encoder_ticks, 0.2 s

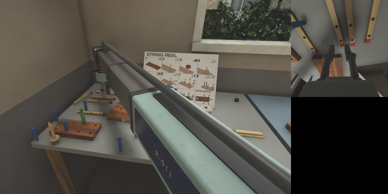R joints 57 89 207 211 0 -89 -46, 531 -734 68, 0 0 -100, -19 -98 0, 30. Torso joints 558. Base. Camera 192 23 494, 13 -86 -49, -99 -15 0
2693,3063,207,211,2045,1033,1530,30,558,0,0,2048

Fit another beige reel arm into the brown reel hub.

2676,3055,236,240,2045,1042,1428,30,558,0,0,2048
